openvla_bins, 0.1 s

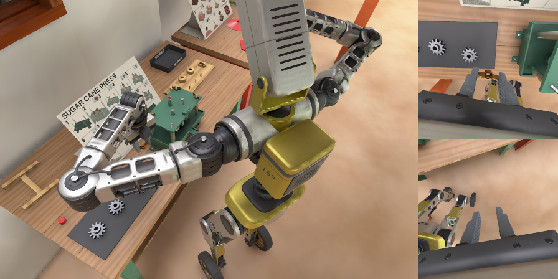R 274 -315 1108, -5 61 79, 50 -67 55, 30. L -238 19 956, -5 61 79, 64 -59 50, 37. Base. Camera 975, 5 -61 -79

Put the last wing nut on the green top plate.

128 128 128 128 128 128 69 141 114 131 128 128 128 0 128 128 128
